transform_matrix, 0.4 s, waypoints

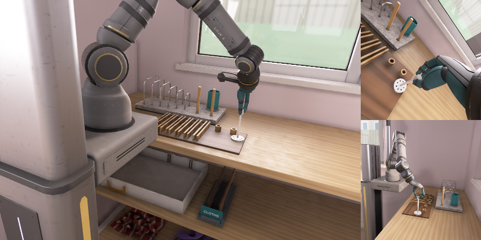R 385 -313 124, 0 0 -100, 100 1 0, 9, tips 13 30 104, 18 53 104, 3 51 102. Base. Camera -440 -418 388, 86 35 -37, 40 -92 6
matrix: -0.006 1.000 0.001 0.385 1.000 0.006 0.000 -0.313 0.000 0.001 -1.000 0.124; gripper: 0.009; thumb: 0.013 0.030 0.104; index: 0.018 0.053 0.104; middle: 0.003 0.051 0.102
base: 0.000 0.000 0.000

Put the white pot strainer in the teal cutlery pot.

matrix: 0.001 1.000 -0.005 0.385 1.000 -0.001 0.001 -0.313 0.001 -0.005 -1.000 0.184; gripper: 0.000; thumb: 0.013 0.034 0.103; index: 0.018 0.050 0.103; middle: 0.003 0.049 0.102
